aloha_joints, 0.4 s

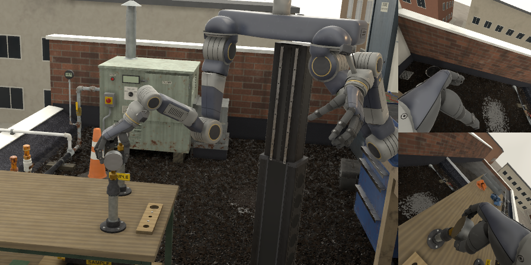R joints -6 18 17 99 -24 -83 28, 500 -326 252, 0 0 -100, 72 -70 0, 58, tips 15 11 124, 24 84 126, 7 83 125, -10 41 57, -22 42 51. L joints 87 47 -45 127 57 -96 78, 422 345 488, 50 -56 -66, -60 -78 20, 96, tips 15 12 123, 21 -106 124, 4 -106 125, -13 -107 122, -28 -104 102. Torso joints 830. Base. Camera 1568 770 803, -78 -55 -28, -59 81 5
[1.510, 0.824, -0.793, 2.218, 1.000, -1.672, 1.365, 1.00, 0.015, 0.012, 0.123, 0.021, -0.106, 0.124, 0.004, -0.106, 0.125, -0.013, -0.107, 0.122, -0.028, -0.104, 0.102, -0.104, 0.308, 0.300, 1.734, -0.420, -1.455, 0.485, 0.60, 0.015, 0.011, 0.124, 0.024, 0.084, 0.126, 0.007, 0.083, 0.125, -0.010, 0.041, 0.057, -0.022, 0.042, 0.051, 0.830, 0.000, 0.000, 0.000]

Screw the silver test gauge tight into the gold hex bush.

[1.510, 0.824, -0.792, 2.218, 1.000, -1.672, 1.365, 1.00, 0.015, 0.012, 0.123, 0.021, -0.106, 0.124, 0.004, -0.106, 0.125, -0.013, -0.107, 0.122, -0.028, -0.104, 0.102, -0.218, 0.562, 0.328, 1.394, -0.856, -1.814, 1.303, 0.45, 0.016, 0.028, 0.122, 0.023, 0.076, 0.125, 0.006, 0.074, 0.124, -0.010, 0.044, 0.056, -0.021, 0.042, 0.051, 0.830, 0.000, 0.000, 0.000]
